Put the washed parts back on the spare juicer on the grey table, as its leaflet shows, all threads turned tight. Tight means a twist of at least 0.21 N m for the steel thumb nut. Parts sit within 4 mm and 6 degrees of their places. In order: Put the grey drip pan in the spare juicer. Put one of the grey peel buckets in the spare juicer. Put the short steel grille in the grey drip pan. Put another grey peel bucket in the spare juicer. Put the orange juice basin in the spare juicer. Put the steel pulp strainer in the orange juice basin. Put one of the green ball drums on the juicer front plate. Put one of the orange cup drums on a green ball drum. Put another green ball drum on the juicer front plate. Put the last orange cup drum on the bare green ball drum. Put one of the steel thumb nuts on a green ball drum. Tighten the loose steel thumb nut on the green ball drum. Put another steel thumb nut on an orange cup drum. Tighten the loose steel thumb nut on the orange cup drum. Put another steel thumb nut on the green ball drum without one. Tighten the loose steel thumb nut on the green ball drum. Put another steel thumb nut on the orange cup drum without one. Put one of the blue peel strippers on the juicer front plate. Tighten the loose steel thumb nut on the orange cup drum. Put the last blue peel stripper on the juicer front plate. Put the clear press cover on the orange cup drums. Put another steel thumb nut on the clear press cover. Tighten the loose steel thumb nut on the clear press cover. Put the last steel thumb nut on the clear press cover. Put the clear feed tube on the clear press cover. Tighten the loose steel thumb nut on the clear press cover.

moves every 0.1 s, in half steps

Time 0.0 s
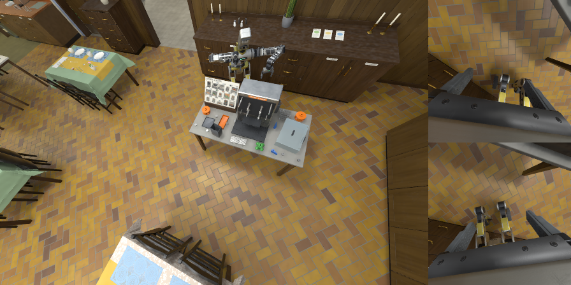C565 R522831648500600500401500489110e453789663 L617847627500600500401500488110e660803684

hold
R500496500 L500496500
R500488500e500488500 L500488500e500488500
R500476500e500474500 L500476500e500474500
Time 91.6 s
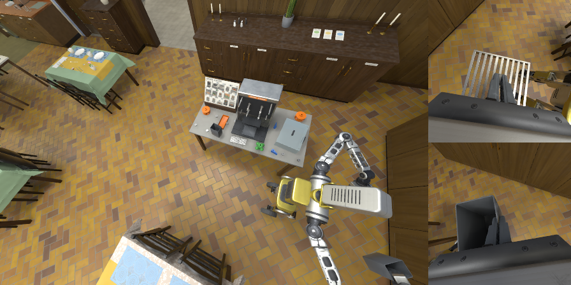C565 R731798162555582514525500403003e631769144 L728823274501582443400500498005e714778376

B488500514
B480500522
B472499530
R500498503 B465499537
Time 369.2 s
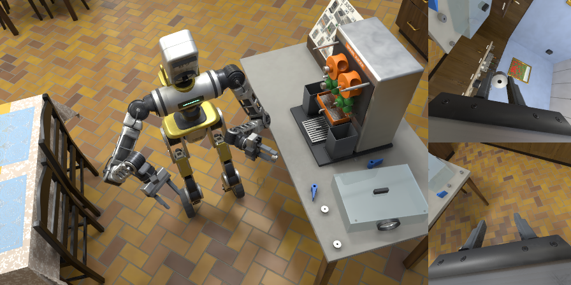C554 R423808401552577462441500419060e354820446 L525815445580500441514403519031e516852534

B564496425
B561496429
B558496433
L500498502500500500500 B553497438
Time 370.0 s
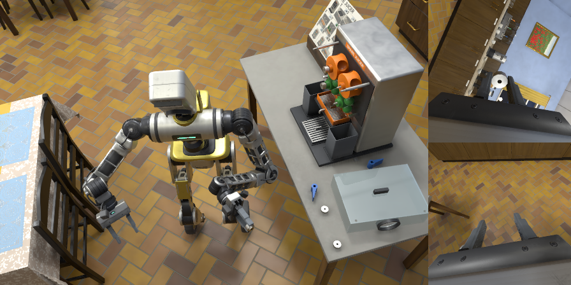C554 R384808369535577446416500446060e334820435 L495815374554500416520403513031e517852457

B524499473
B517500481
B509500489
R502498502 L504500504
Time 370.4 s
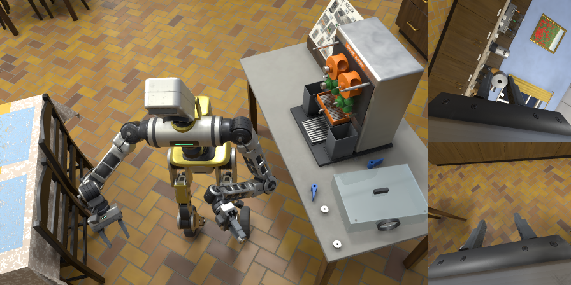C554 R377808366532577444413500450060e330820434 L489815365550500413520403512031e514852445

R502498502 B500500504
L500498500 B501500511
L500500498500498500500 B503500517
B504500523
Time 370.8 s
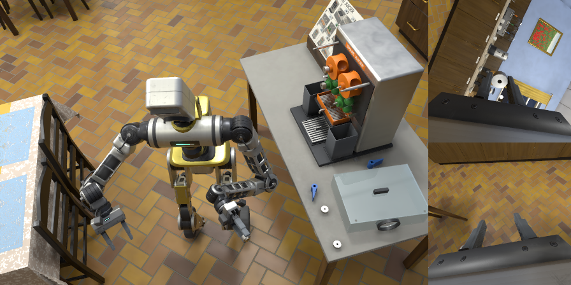C554 R382808363534577446415500447060e332820430 L494815367554500416520403513031e515852447

R502500498 B505501529
L502500502 B506501535
B506500540
B507500545
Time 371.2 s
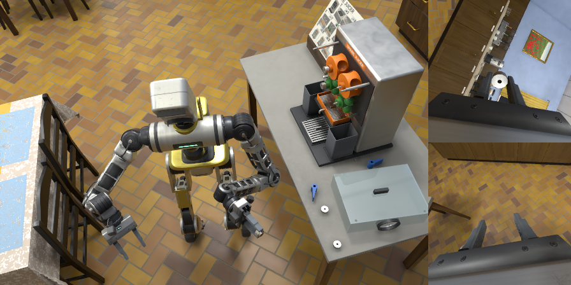C554 R396808355540577450422500437060e338820417 L507815371563500422518403515031e519853453

B507500550
B508500555
B509501560
B510501564
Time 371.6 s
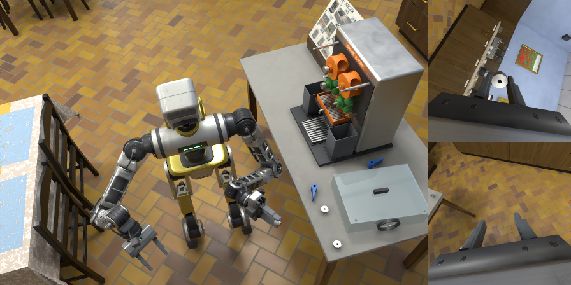C554 R419808346549577458434500425060e351820398 L525815381576500434515403518031e523853463

R502500500 L502500500 B510501568
B510500571
B511500574
B511501577
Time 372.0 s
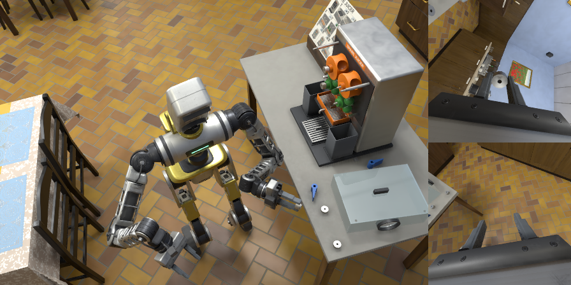C554 R451808340557577470452500412060e372820376 L546815399588500453511403521031e525852477

B512501580
B512501581
R500500500 B512501582
B512501583
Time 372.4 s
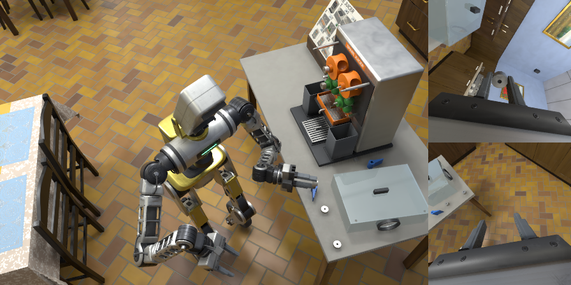C554 R486808342562577485476500403060e401820357 L564815423597500476505403523031e525852494

L500500502 B513501584
B513501584
B512501583
B512501582
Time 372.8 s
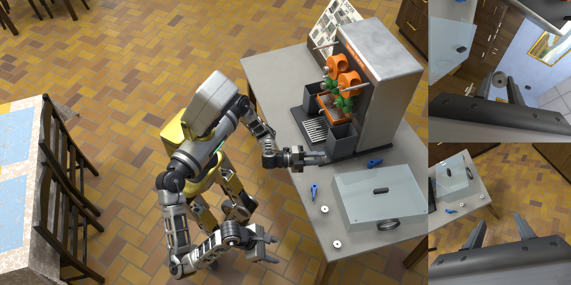C554 R521808354564577501502500400060e435820346 L576815452600500502499403524031e519852510

B512501581
B512501579
B511501577
B511501575
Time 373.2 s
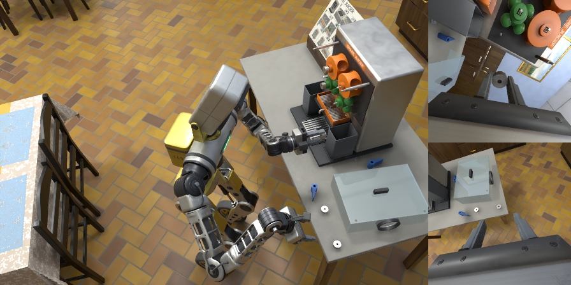C554 R550808373562577517526500403060e468820344 L579815481597500526494403523031e511852524

B510500571
B510500567
B509501564
B509501560
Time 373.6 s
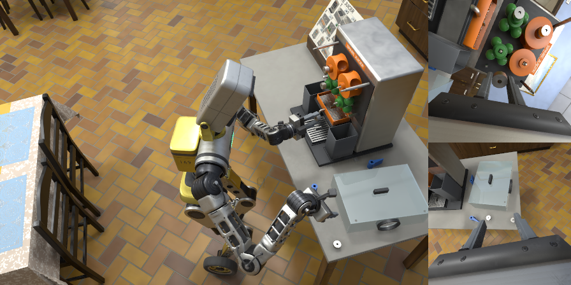C554 R571808393557577529545500411060e497820349 L577815505589500545489403521031e500852534

B508500555
L500498498 B508500550
B507500545
B506500540
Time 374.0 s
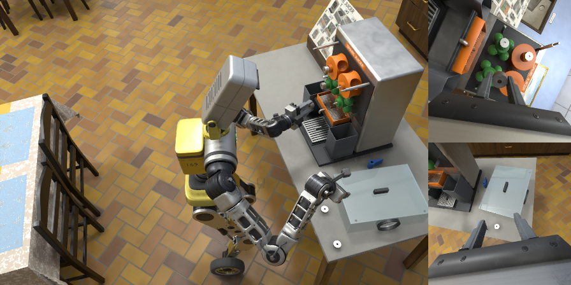C554 R583808411552577537558500418060e517820357 L572815522581500558486403519031e492853539

R498500498 B505500535
B504500529
B503500522
L502500498 B502500516
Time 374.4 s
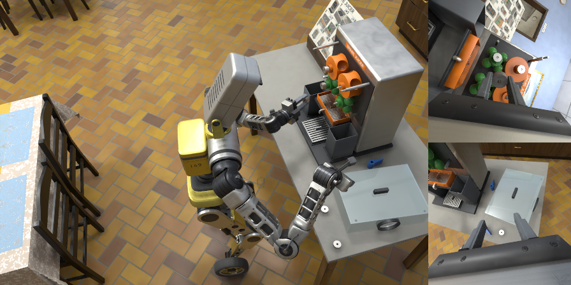C554 R588808421549577541564500423060e528820362 L569815531576500565485403518031e486853542

R500500498 B502500510
B501500505
hold
hold
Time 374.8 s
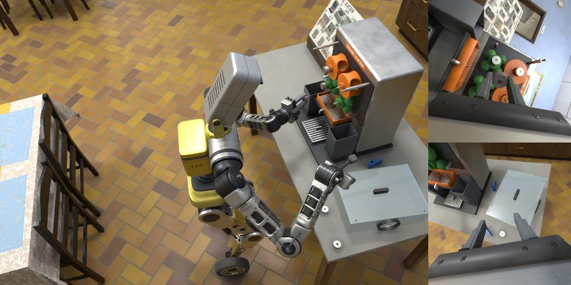C554 R589808423549577542565500424060e530820364 L568815533575500566484403518031e486853542

hold
hold
L511502489506510503500
L526506478515524509500
L545510464524540516500
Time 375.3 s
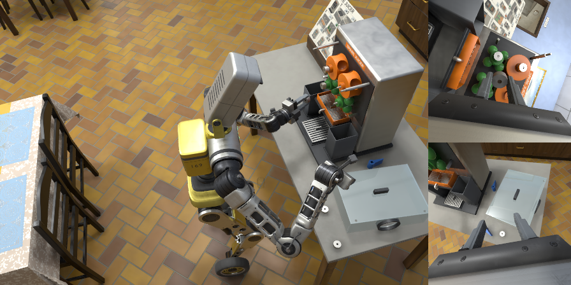C554 R589808422549577542565500424060e530820363 L571815530581499559489402514031e485852545

L558512451532550519500e507468562
L560512455531548515500e515462561
L559512467525540512500e518466549
L555506485515524507500e523474528
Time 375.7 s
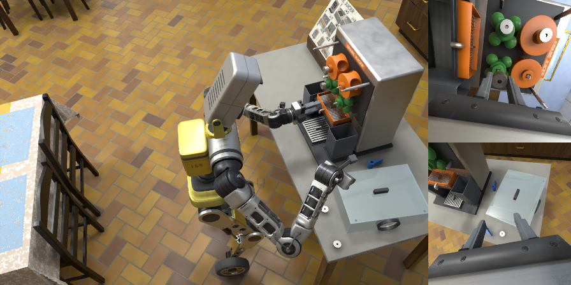C554 R589808423549577542565500424060e530820363 L584818521596500529502400493031e488845556

L550502500506510501500e525482510
L539500505502504500500
L525500506
L512498505
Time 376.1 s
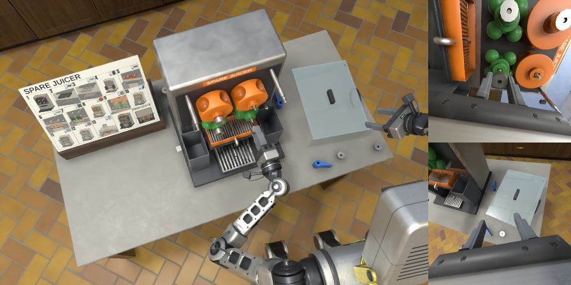C570 R632775369454577545570500571060e696787316 L533786364468500595510401503031e506810261

L498498504
hold
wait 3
L502500500
hold
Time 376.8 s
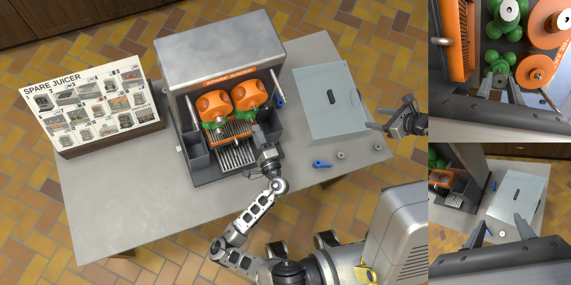C570 R633775369454577545570500571060e696787316 L533786365468500595510401503031e506810262

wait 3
L500500502
L498500506
L498498508500500502500
L498498510
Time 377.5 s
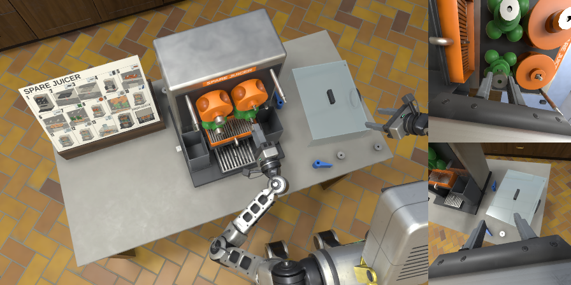C570 R633775369454577545570500571060e696787316 L533786366468500595510401503031e506809263

L498500512
L496500512
L494500514
L494500514
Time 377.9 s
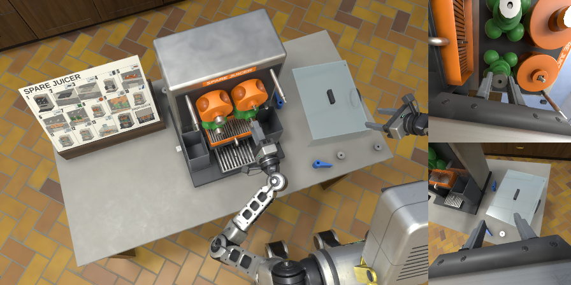C570 R633775369454577545570500571060e696787316 L532786369468500595510401503031e507809264

L496498512
L496498510
L498500508
hold
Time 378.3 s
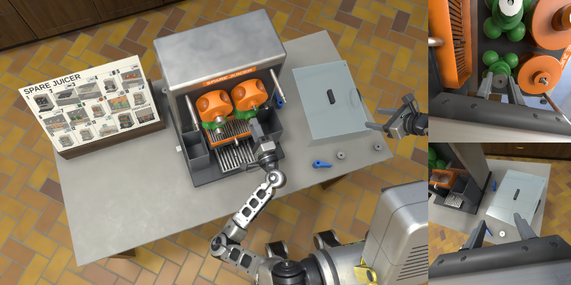C570 R632775369454577545570500571060e696787316 L532785371468500595510401503031e507809265

hold
hold
L500500502488500536500e478480510
L502500502474500574500
L502500502468500594500e462456522
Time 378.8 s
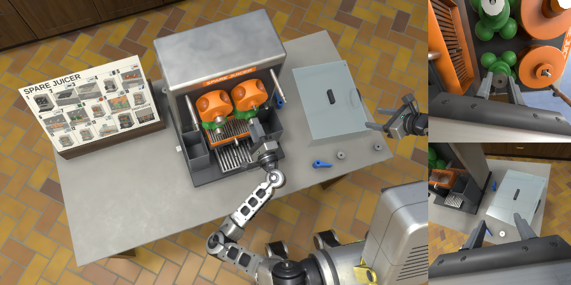C570 R632775369454577545570500571060e696787316 L532785371468500595536408512031e503805267

L502500502465500602500
L502500502463500606500e468452522
L502500502463500608500
L502500502463500608500e476454524
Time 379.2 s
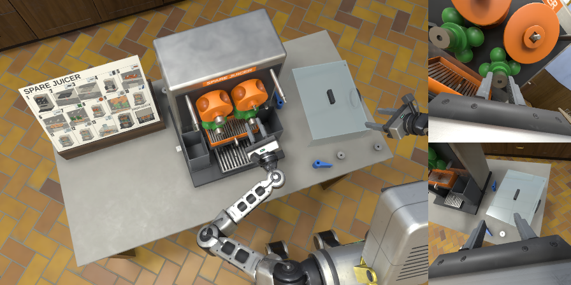C570 R632775369454577545570500571060e696787316 L532785371468500595589466530031e496795271

L502500502463500608500
L502500502463500608500e482456522
L504500502465500608500
L504500502465500608500
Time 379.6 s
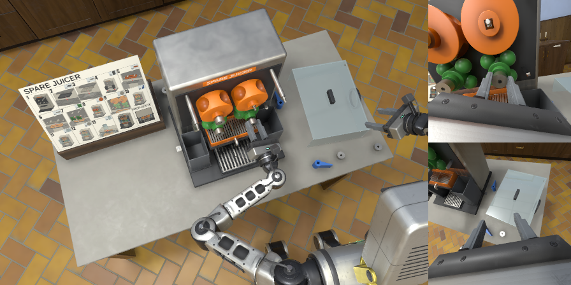C570 R632775369454577545570500571060e696787316 L532785371468500595583549528031e492786276

L504500502463500608500e490458522
L502500502463500608500
L502500502465500608500e494458520
L502502502465500608500
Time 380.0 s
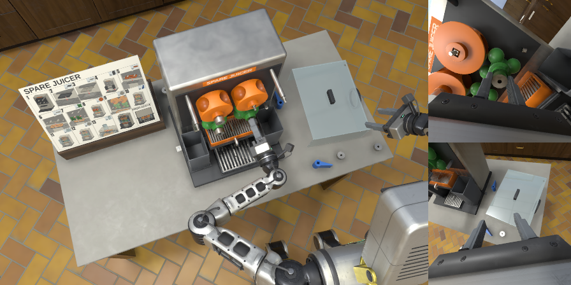C570 R632775369454577545570500571060e696787316 L532785371468500595519598507031e490777280

L502502502465500608500
L502502502463500608500e500458520
L502502502463500608500
L502502502465500608500
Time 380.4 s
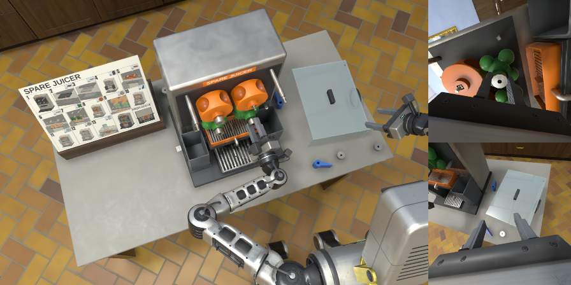C570 R632775369454577545570500571060e696787316 L532785371468500595442579481031e489768283

L502502502463500608500e504458520
L502502502463500608500
L502502502463500608500e510454522
L502502502463500608500
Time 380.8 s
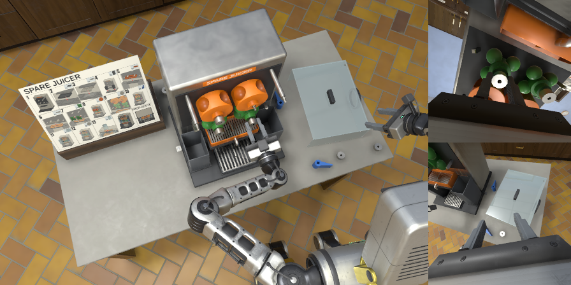C570 R632775369454577545570500571060e696787316 L532785371468500595405506468031e490759287

L502502502463500608500e514452522
L502502502463500606500
L500502502465500604500
L500502502468500590500e510478510
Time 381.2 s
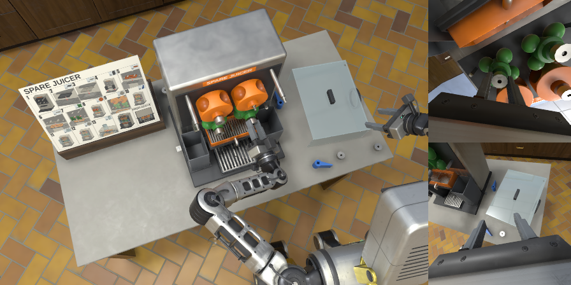C570 R632775369454577545570500571060e696787316 L532785371468500595433430477031e494749291

L500502502476500570500e502498502
L500502502486500540500
hold
hold
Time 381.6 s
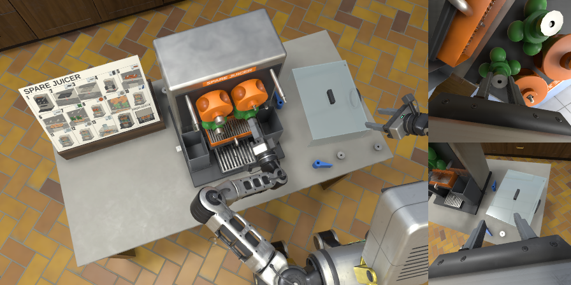C570 R632775369454577545570500571060e696787316 L532785371468500595460410486031e494748292

L500502502500500500511
hold
hold
hold
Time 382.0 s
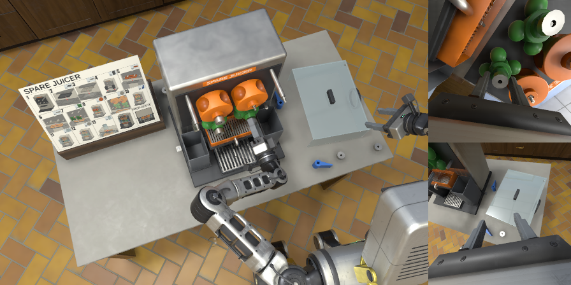C570 R633775369454577545570500571060e696787316 L532786372468500595460410486042e494748292

L500500498500500494500
L500500498512500464500
L500502500524500430500
L500502500532500408500
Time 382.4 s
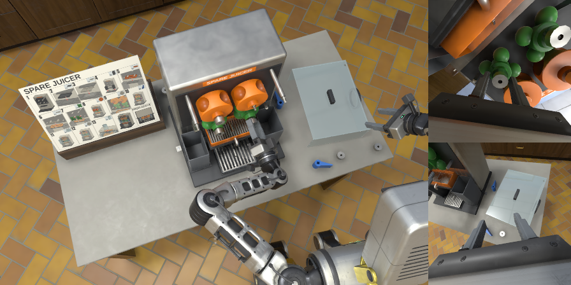C570 R633775369454577545570500571060e696787316 L532786372468500595437426479042e492753290

L500500500535500398500
L500500500535500394500
L500500500535500392500
L502500500537500392500e496540484
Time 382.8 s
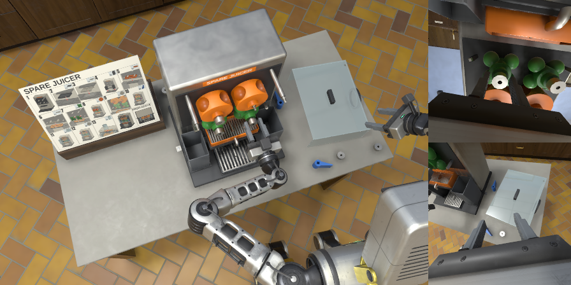C570 R633775369454577545570500571060e696787316 L532786372468501595405501468042e490764285

L502500500537500392500
L500498500537500394500
L500500500535500394500e502540484
L500500500535500392500
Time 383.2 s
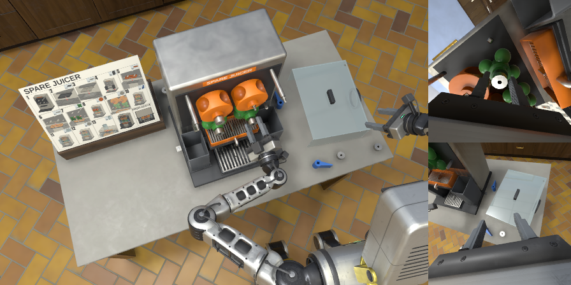C570 R632775369454577545570500571060e696787316 L532786372468500595439577480042e489773282

L500500500537500392500e504538484
L500500500537500392500
L500500500535500392500
L500498500535500392500e510538484
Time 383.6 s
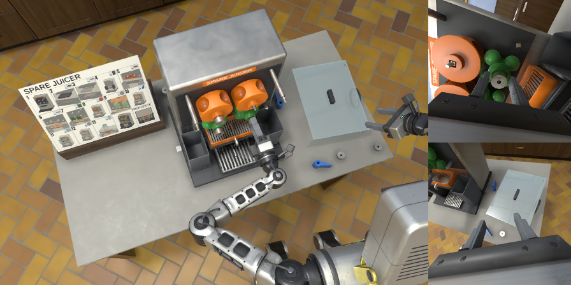C570 R633775369454577545570500571060e696787316 L532786372468500595517598505042e491782278

L502498500537500394500
L502500500537500394500e514540484
L500502500535500392500
L500500500535500392500e518540482
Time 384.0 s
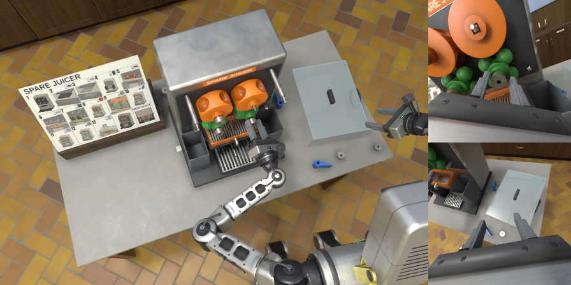C570 R633775369454577545570500571060e696787316 L532786372468500595582550528042e494791274

L500500498537500392500
L500498500537500392500e526544482
L500500500535500394500
L500500500535500394500e534544480
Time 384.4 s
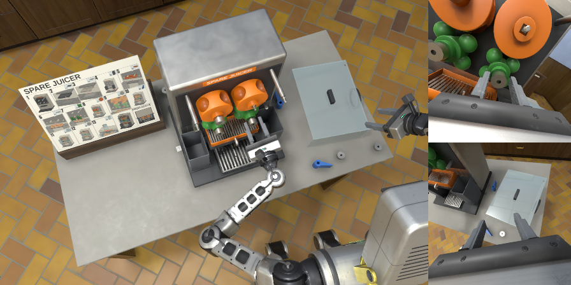C570 R633775369454577545570500571060e696787316 L532785372468500595589466530042e500800270

L500500500535500396500
L500500500532500410500e536538482
L500502500524500432460
L500500500514500462460
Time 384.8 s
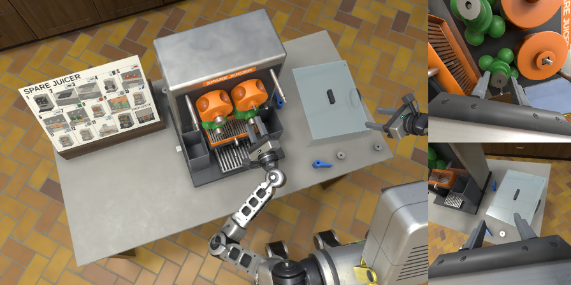C570 R632775369454577545570500571060e696787316 L532786372468500595547413516042e507809266

L498500498504498488460
L500498500500500500490
L500498500498500508490
L500498500488500536490
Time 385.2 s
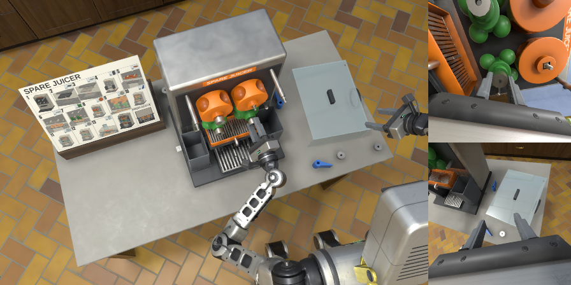C570 R632775369454577545570500571060e696787316 L532786372468500595543411515031e508809265

L500498500476500570500e464466516
L500498500468500594500
L500498500465500604500e460452524
L502498500465500606500
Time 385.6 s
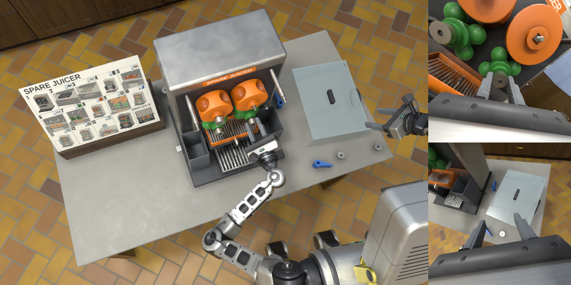C570 R632775369454577545570500571060e696787316 L532786372468500595587461530031e500801269

L502498500465500608500e470452522
L502498500465500608500
L504498500465500608500e478454522
L504498500465500608500
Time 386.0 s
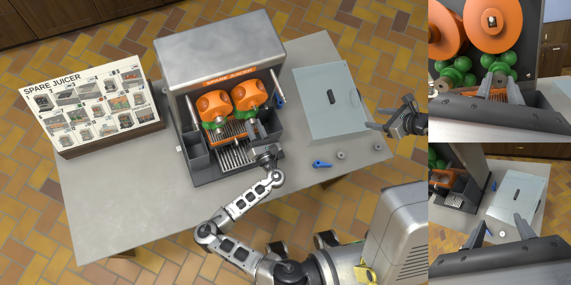C570 R632775369454577545570500571060e696787316 L531786372468500595585545529031e494791274

L504498502465500608500
L504498502465500608500e488458520
L506500502463502608500
L506500502463502608500
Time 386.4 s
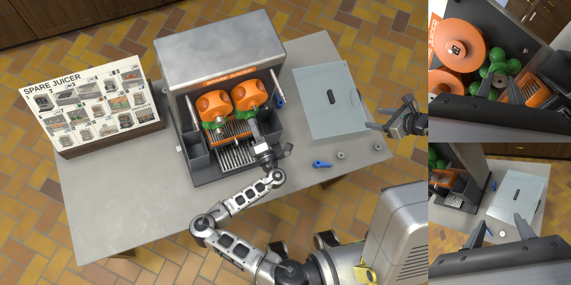C570 R632775369454577545570500571060e696787316 L531785372467500595522597508031e491781278

L506502502463502606500e494460520
L506502502463502606500
L506502502463502608500
L504504502463500608500e500462520
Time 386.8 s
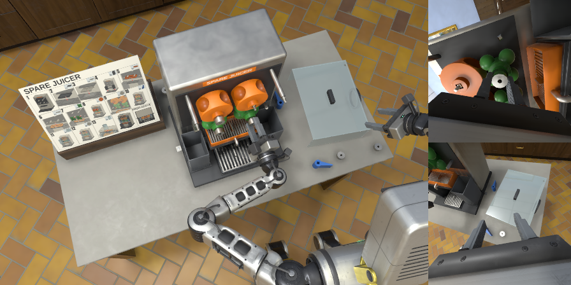C570 R632775369454577545570500571060e696787316 L531785372468500595444581481031e489773281

L504504502463500608500
L504504502463500608500e502458520
L504504500463500606500
L502504500463500606500
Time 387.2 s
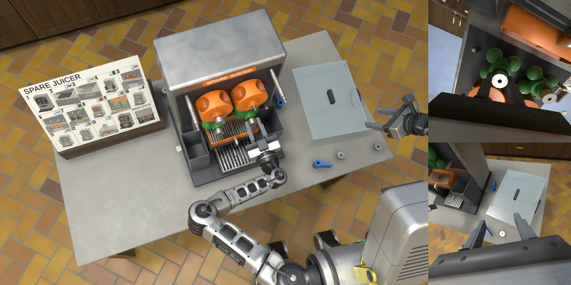C570 R633775369454577545570500571060e696787316 L531785372468499595406507468031e490764285

L502504500463500608500e510452522
L502504500461500608500
L500504500463498604500
L500504500468500590500
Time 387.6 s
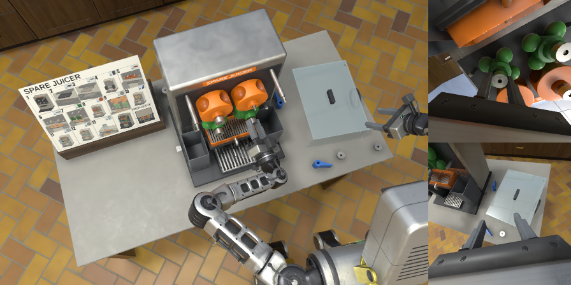C570 R633775369454577545570500571060e696787316 L532785372468500595433429477031e492754290

L500504500476500570500
L500504500486500538500
hold
hold
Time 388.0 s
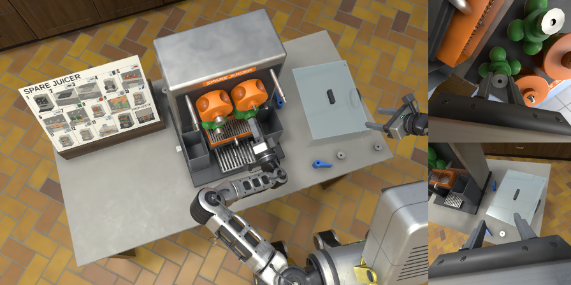C570 R633775369454577545570500571060e696787316 L532785372468500595460409486031e493750291

L498502500500500500512
hold
L500500500500500498500
hold
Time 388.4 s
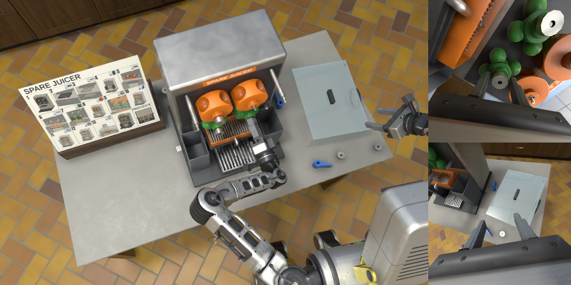C570 R632775369454577545570500571060e696787316 L531786372468500595461409487043e493750291

L502500500502500492500e502496502
L502500500514500462500
L502498500524500430500
L498500500532500408500
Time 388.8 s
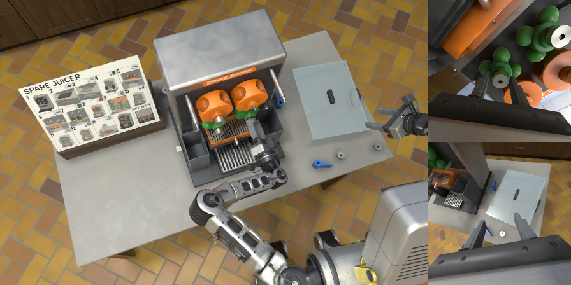C570 R633775369454577545570500571060e696787316 L532786372468500595437425479043e492753290

L498500500535500396500e488548480
L500500500535500394500
L502500500537500394500
L500502500537500392500e496542484
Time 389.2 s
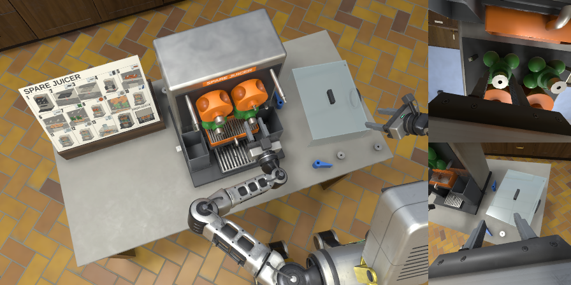C570 R633775369454577545570500571060e696787316 L532786372468500595405500468043e490764285

L500500500535500392500
L502498500535500392500
L500500500537500392500e502540484
L500500500537500394500
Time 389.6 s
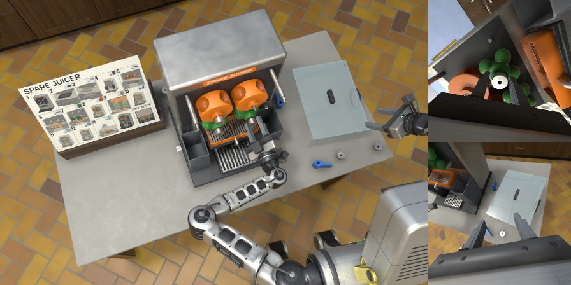C570 R633775369454577545570500571060e696787316 L532786372468500595440577480043e489772282

L500500500535500394500
L500500500535500392500e506538484
L500500500537500392500
L502498500537500392500
